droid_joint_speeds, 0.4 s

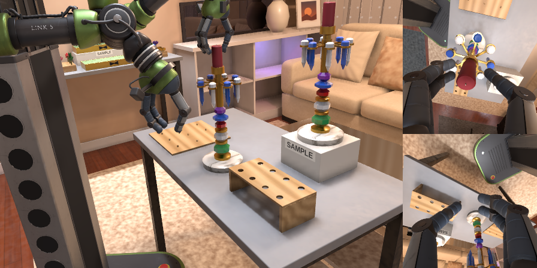R joints -16 -41 129 -24 -54 -127, 282 -181 269, 7 16 -99, -91 42 0, 27, tips 0 -23 146, 12 21 147, -12 21 146. L joints -19 -8 129 -29 -98 -135, 404 153 385, -7 -4 -100, 81 57 -8, 48, tips 0 33 145, 12 -32 147, -12 -32 147. Torso joints 827. Base. Camera 379 -888 538, -3 92 -39, 100 1 -7

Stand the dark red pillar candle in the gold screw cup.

[0.01, 0.01, 0.00, 0.01, 0.00, -0.02, 0.79, 0.000, 0.000, 0.000, 0.000, 0.000, 0.000, 0.000, 0.000, 0.000, 0.73, 0.01, 0.09, 0.33, 0.15, -0.60, 0.62, 0.000, 0.000, 0.000, 0.000, 0.000, 0.000, 0.000, 0.000, 0.000, 0.000, 0.000, 0.000, 0.000]
